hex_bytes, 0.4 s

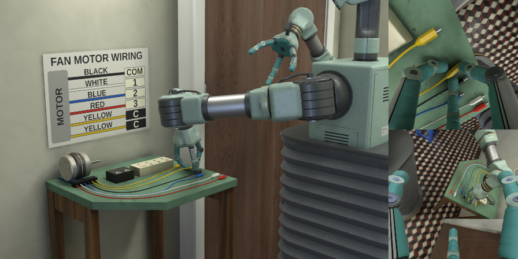R 249 180 1726, -51 63 -59, -73 5 68, 142, tips 0 -82 147, 71 41 147, -71 41 147. L -7 516 1729, 16 97 17, 67 -24 70, 21, tips 0 18 146, 16 -9 146, -16 -9 146. Base. Camera 534, 0 22 98, 100 0 0

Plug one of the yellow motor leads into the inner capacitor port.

80080080080080080000080080080080080080080080080080382E81671A809800E6D8008008007BF81F7FE84281E7FE800800800
